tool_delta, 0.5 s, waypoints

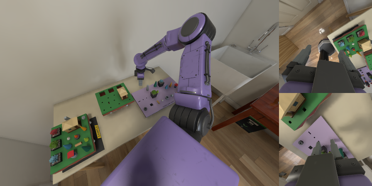R 9 559 531, 0 100 -1, 1 1 100, 33. L -523 377 -106, 0 100 0, 26 0 97, 94. Base. Head -45 53. Camera 718, 0 80 60, 100 0 0

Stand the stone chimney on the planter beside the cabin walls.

R427537546500499441495 B500500500
